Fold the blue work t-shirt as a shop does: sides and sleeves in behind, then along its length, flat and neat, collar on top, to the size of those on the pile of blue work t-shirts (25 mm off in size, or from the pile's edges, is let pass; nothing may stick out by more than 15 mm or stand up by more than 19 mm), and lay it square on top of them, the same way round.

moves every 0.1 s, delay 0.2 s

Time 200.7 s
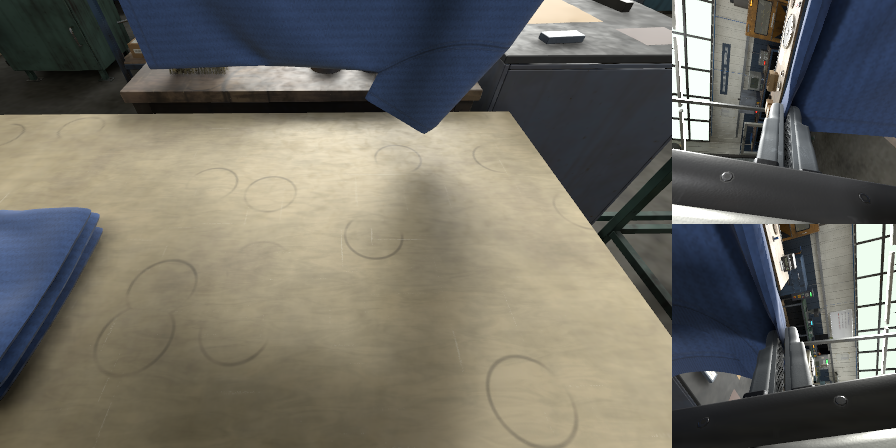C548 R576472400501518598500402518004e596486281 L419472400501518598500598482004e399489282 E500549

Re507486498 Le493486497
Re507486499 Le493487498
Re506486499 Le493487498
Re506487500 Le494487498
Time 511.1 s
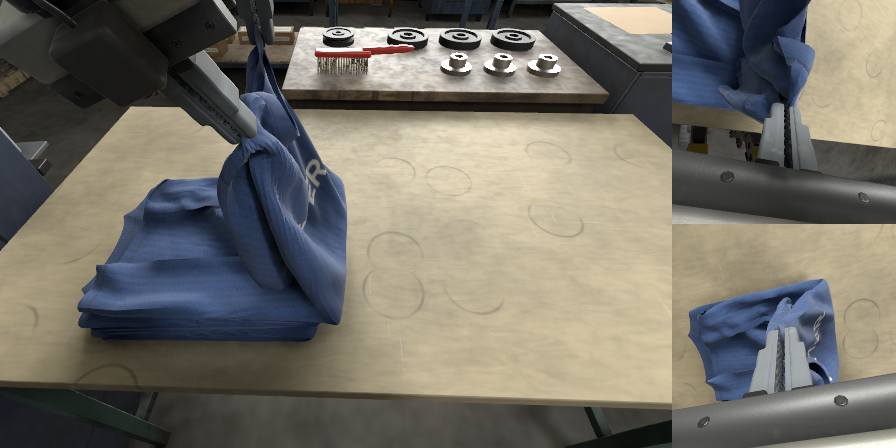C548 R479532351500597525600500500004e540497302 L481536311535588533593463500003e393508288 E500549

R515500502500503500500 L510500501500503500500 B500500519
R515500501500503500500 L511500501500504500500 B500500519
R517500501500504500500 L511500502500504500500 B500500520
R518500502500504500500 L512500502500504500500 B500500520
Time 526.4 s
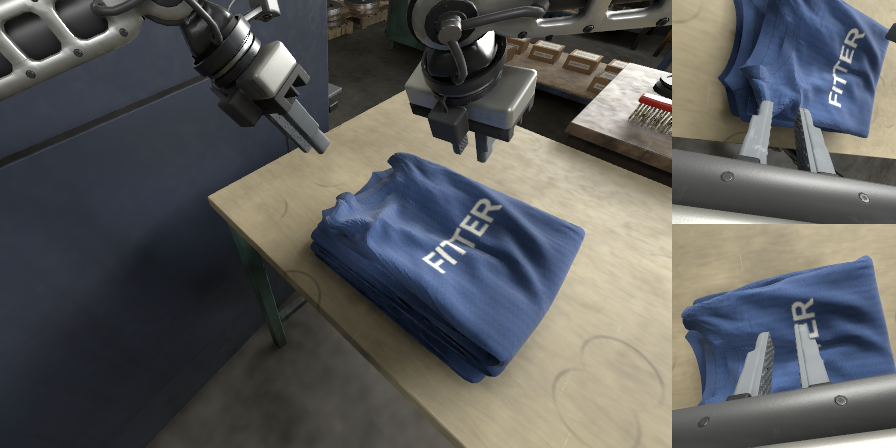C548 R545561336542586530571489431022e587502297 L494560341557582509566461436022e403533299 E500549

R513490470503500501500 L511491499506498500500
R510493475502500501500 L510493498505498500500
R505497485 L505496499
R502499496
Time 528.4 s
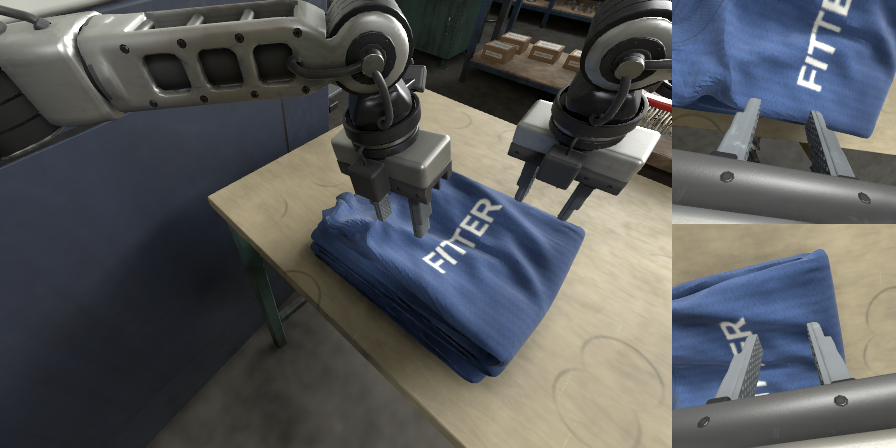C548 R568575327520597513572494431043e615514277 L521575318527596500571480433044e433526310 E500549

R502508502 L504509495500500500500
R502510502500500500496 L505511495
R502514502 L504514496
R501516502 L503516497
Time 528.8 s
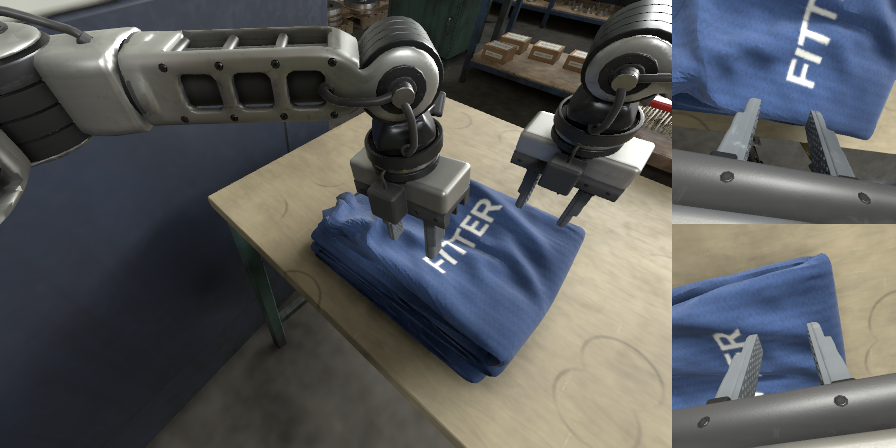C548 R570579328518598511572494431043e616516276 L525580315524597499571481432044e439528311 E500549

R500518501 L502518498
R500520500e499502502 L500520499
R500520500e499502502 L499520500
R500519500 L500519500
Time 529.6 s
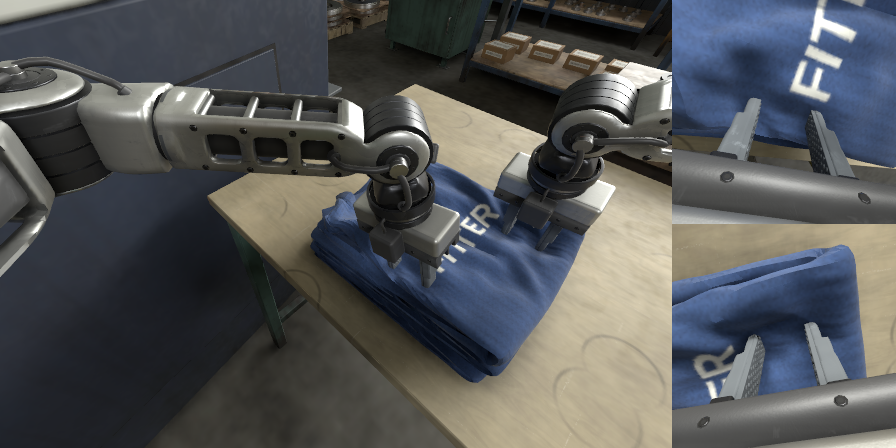C548 R571594329518598511572495431039e615520279 L526594313525597499571481432044e440536310 E500549

R501493499 L500497500
R501481500 L500485500
R500474500 L500476500
R499473501 L498474501499500500497
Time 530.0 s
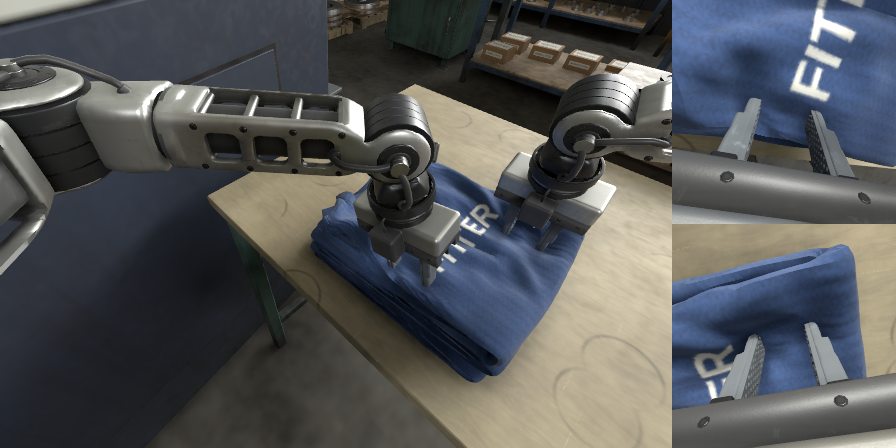C548 R571592328518598511572495431040e615520278 L526592313524597500571482432044e440535310 E500549

R494484509 L492484511
R488495518500500499500 L484494523500500500495
R484500524500500498500 L479499530
R483500526501500498500 L477500532500500500494
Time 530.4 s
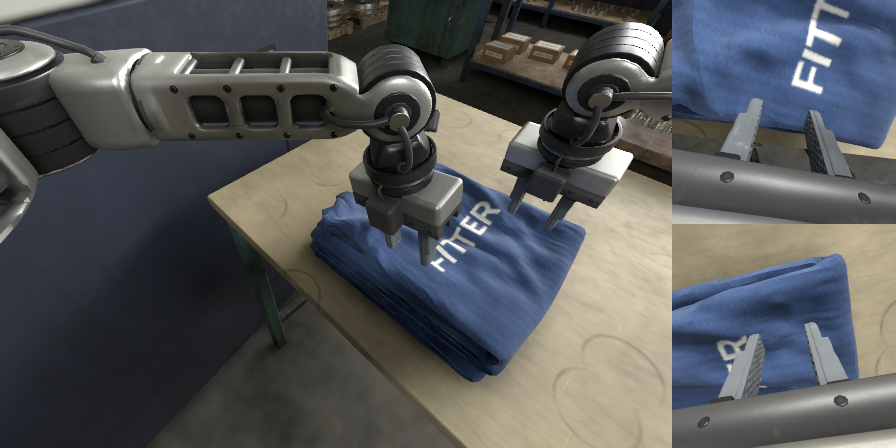C548 R569584331518598511572495431039e614517279 L523584317524597499571481432036e439531311 E500549

R486500523 L480500527
R490501517501500498500 L485501520
R495506508e490497509 L492506511
R498511502e496500504 L498512503
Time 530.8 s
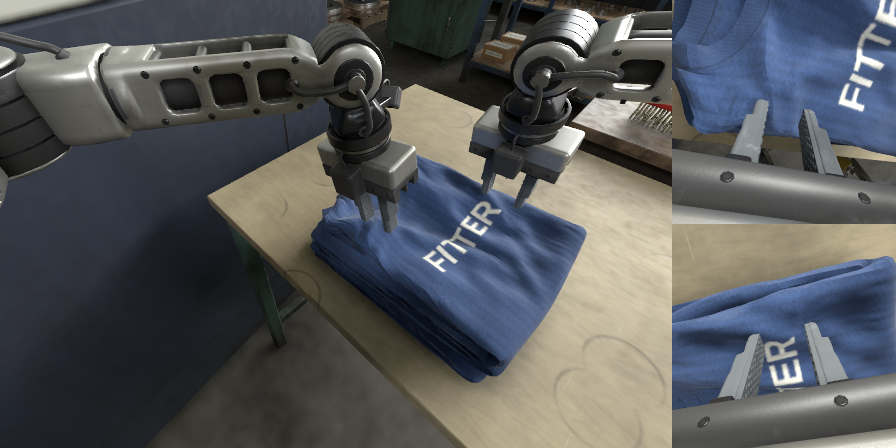C548 R563584342521597512572493431039e606517288 L514584329524597499571481432031e432531310 E500549

R500517500 L500518500
R501522500 L501521500
R500521500 L500521500
R500517500 L500518500
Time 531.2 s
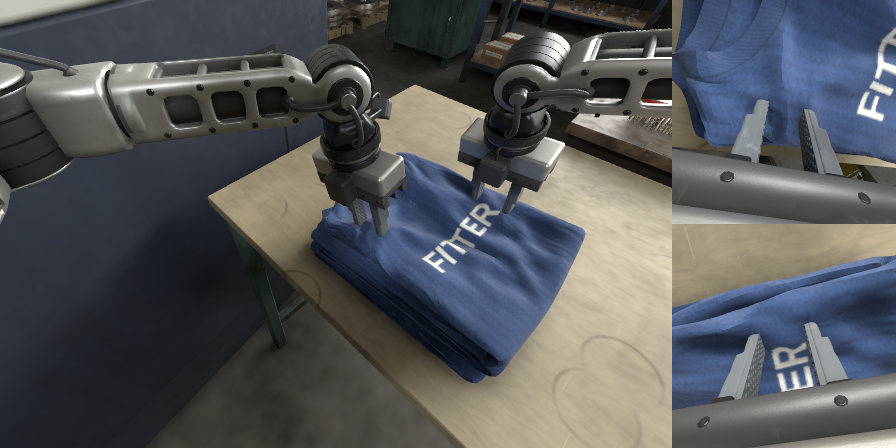C548 R562590343522597512572492431040e603518291 L513590331524597499571481432031e431534310 E500549

R500511500 L500510500
R500504500 L500506499
R501495500 L500497500
R501483500 L500485499
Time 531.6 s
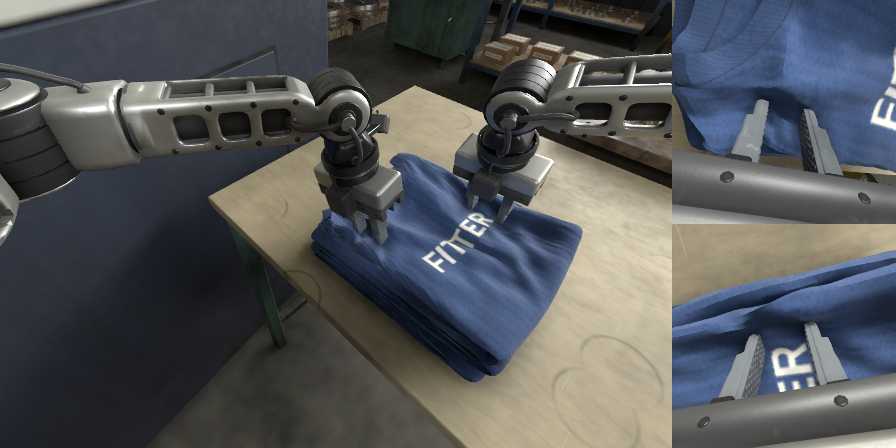C548 R562595344522597513572493431039e603521292 L513595332524597500571482432030e431537310 E500549

R500475500 L500476499
R498473501 L499473501
R489483507 L495484506
R479495514500499498500 L491495512
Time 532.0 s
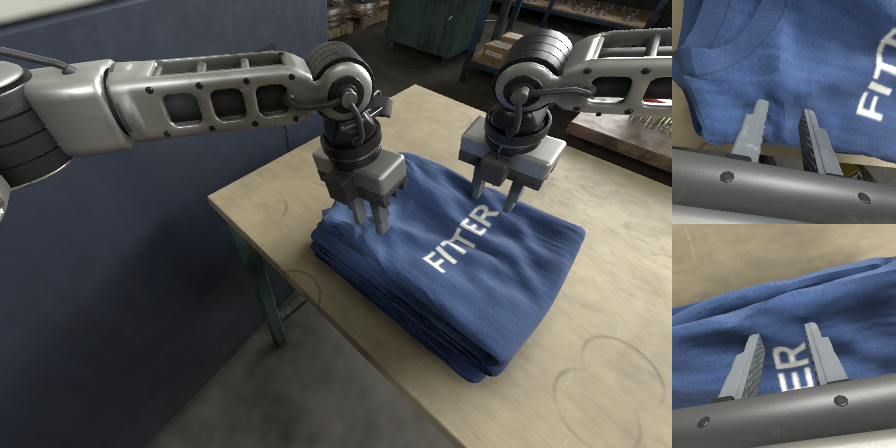C548 R562587343522597513572493431039e604518291 L513587331524597499571482432031e431534310 E500549

R472500519499500497500 L487500517
R470500521499500497500 L486500518
R474500518500500496500 L488500515
R481501513500500496500 L491502511
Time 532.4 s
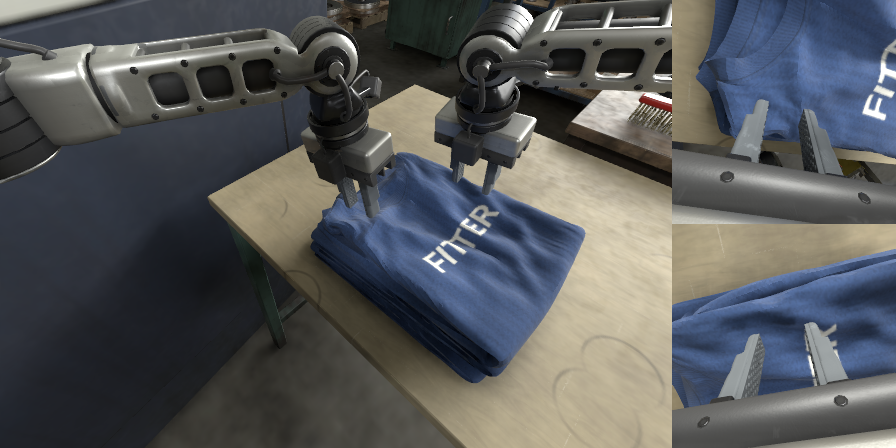C548 R552584350524596512572490431039e595516297 L509584337524597499571482432031e429532309 E500549

R490506507e485500507 L495506506
R498512502 L499512502
R501517501501499500500 L501518500
R501522500 L501521499
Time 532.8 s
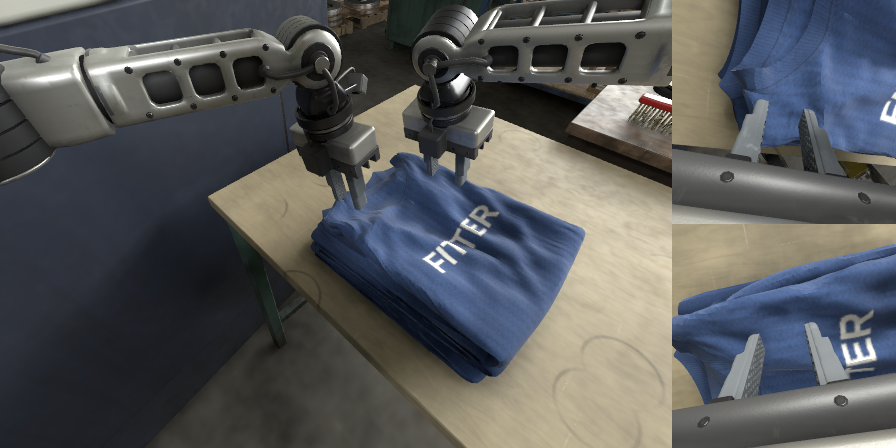C548 R545586354528595511572487431039e584517303 L505586341524597499571481432031e428533309 E500549

R500521500 L500521500
R500517500 L500518500
R500510500 L500510500
R500505499 L500503500
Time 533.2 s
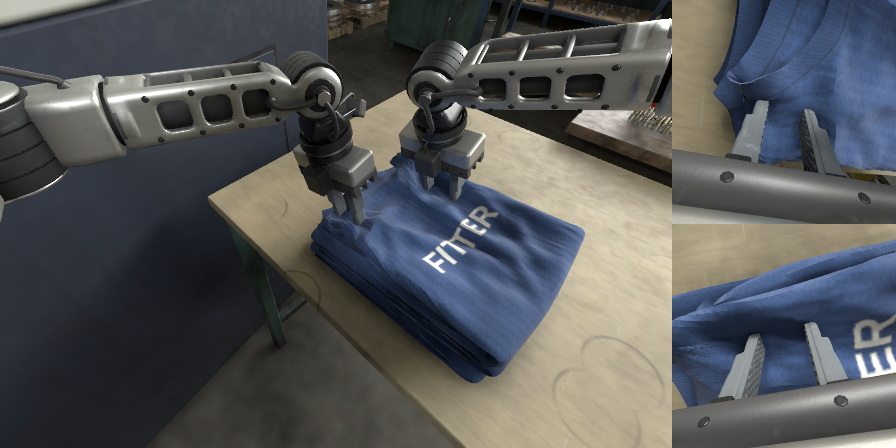C548 R546594355529595512572487432039e584521304 L505595341524597499571482432031e428537309 E500549

R500496500 L500494500
R500484500 L500482500
R500475500 L500474500
R500472499 L500473499500500499500
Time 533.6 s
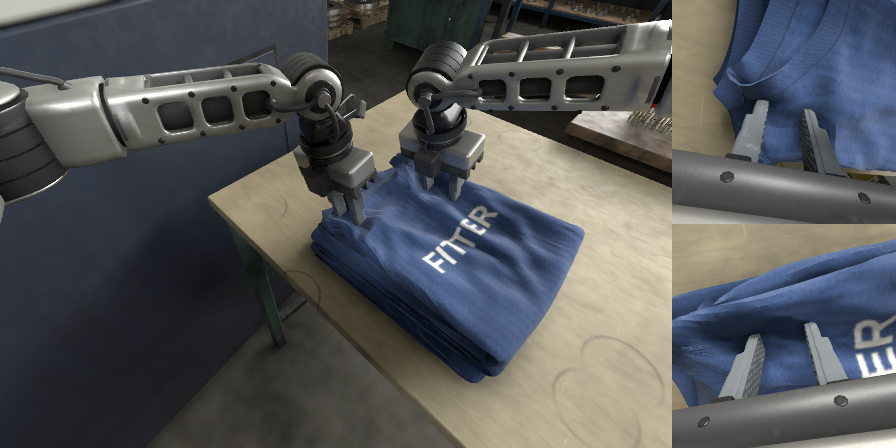C548 R545593355528595512572487432039e584521304 L505593341524597499571482432031e428537309 E500549

R502479494501500499500 L499479500501499498500
R503485490502500499500 L498484500502499496500
R504485485503500498500 L497484500503499494500
R505482482505500498500 L496482500503498494500
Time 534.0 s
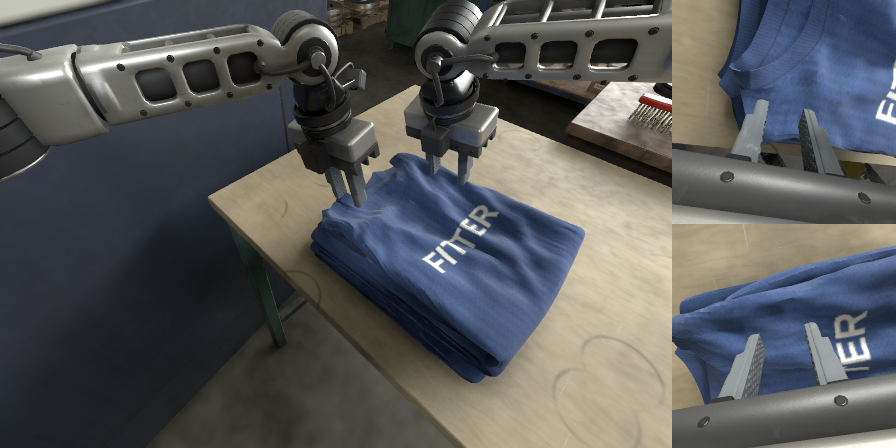C548 R546583353529595513572487432039e585516302 L505583341526597500571481433031e427532309 E500549

R506479479505500497500 L496480500504498493500e483492495
R506478477505500497500 L496478500504498492500
R507477476506500497500e512483487 L495476500504498491500
R507476476506500497500 L495476500504498491500
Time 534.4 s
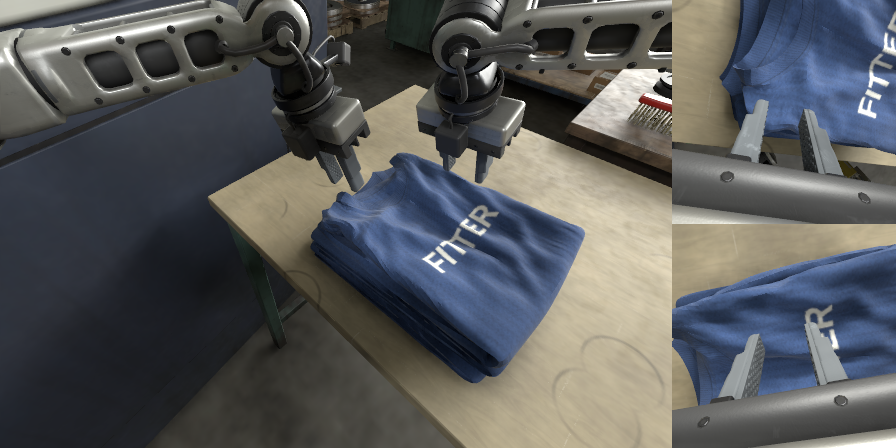C548 R548574344533592520572490431039e591511298 L503575341536593506571477433031e420530307 E500549

R507477476505500497500 L496476499505498491500
R507478477505500497500 L496477499505498491500
R506479479505500497500 L496479500504498492500
R505482481504500497500 L496481501503498493500
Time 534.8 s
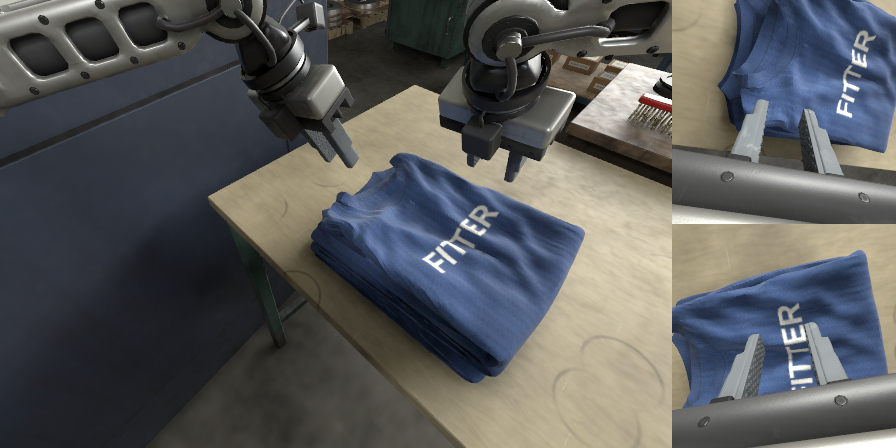C548 R551564334536589529572493431039e597504292 L501564340548587514570472434031e411528303 E500549

R504485484503500498500 L497485500503499495500
R503488488502500499500 L498488500502499496500
R502494493501500499500 L499493500501499497500
R501498498
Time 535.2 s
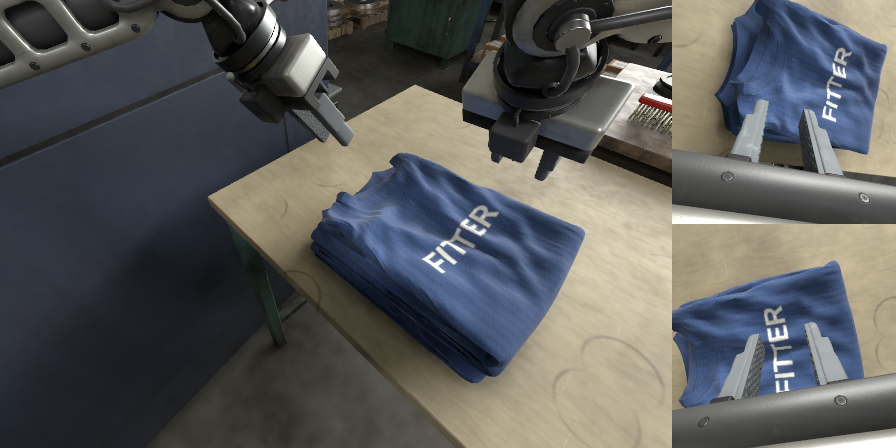C548 R553556326539585535572495430039e600500287 L500556340556581519568469434031e406528300 E500549

hold
R500500500500500500500
hold
R501502500 L502501498500501501500
R507507502498500502500 L510506489499501504500
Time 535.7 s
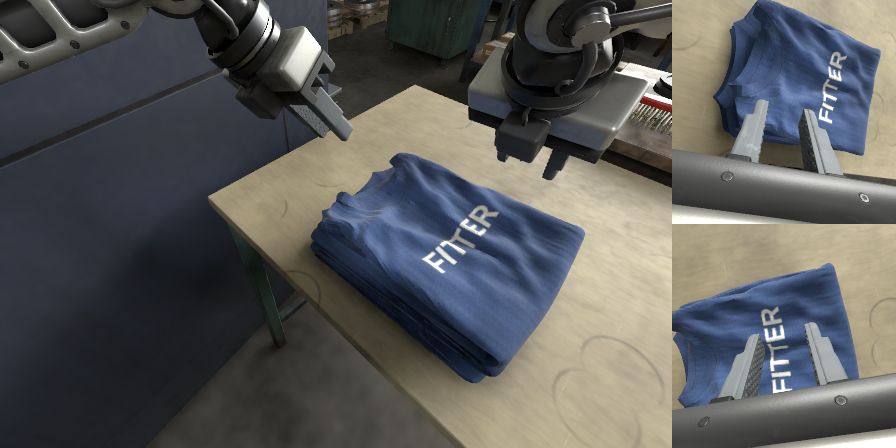C548 R553555325540585535572495430039e601499287 L500555340557580520568468434031e404528300 E500549

R514513503496500505500 L520511479498501507503
R518515503495500506500 L525514474497501509500
R517515503495500505500 L525514474497501509500
R516515503495500505500 L524514474497502509500
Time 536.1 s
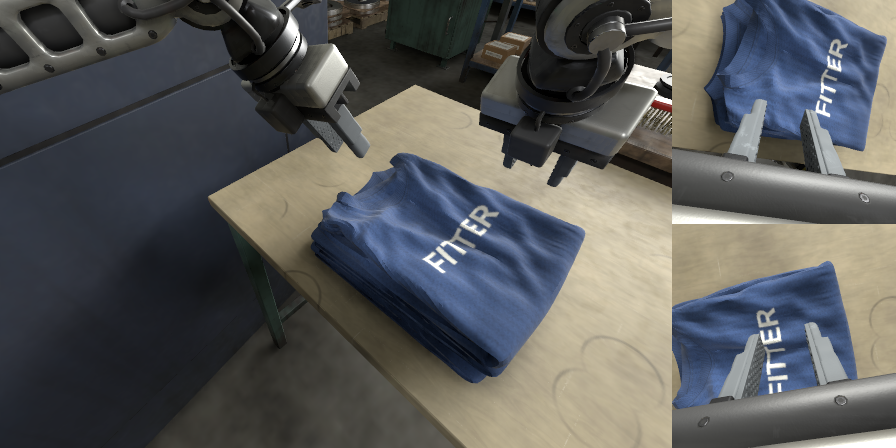C548 R558559326536588532572496431039e604502285 L505558334551584518569471434034e408526302 E500549

R516515503496500505497 L524514474497502509500
R517516503496500506497 L524514475498501509500
R517515503495500506500 L524513475498501508504
R517515503495500505500e510507488 L524513474497502508500
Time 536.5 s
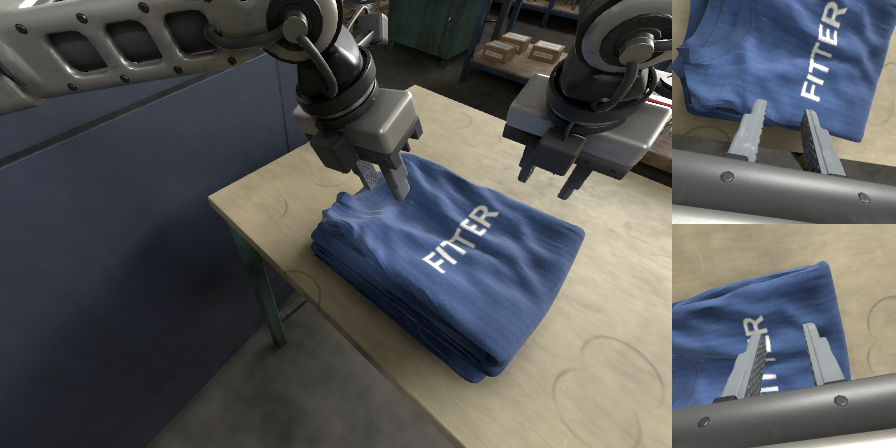C548 R565566327529592525572497431036e612508279 L516565323539591513571479433034e421524307 E500549

R517515503496500505500 L524514474497502509500
R516515503496500505500 L524514474497501509500
R517516503495500505500 L525513474497501508500
R517515503495500505500 L524513474497502508500
